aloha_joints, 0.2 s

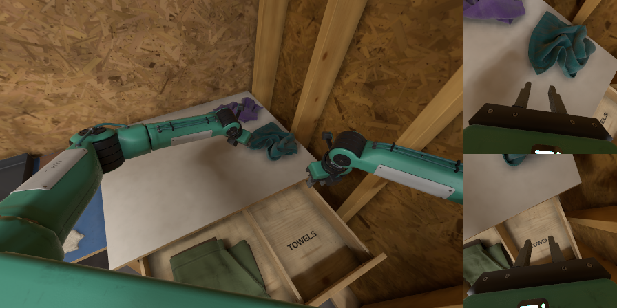R joints 70 49 -88 110 65 -75 44, 555 -213 279, 16 5 -99, 35 -94 1, 35. L joints 67 22 -85 74 57 -52 32, 747 52 239, 43 -26 -86, -45 -89 5, 37. Torso joints 789. Base. Head 9 49. Camera 134 11 868, 65 10 -76, 15 -99 0
[1.163, 0.392, -1.489, 1.296, 0.988, -0.908, 0.561, 0.34, 1.217, 0.854, -1.539, 1.927, 1.142, -1.314, 0.762, 0.32, 0.789, 0.000, 0.000, 0.000, 0.150, 0.852]

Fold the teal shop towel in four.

[1.143, 0.396, -1.468, 1.297, 0.973, -0.889, 0.678, 0.26, 1.217, 0.854, -1.539, 1.928, 1.142, -1.315, 0.762, 0.33, 0.788, 0.000, 0.000, 0.000, 0.148, 0.852]
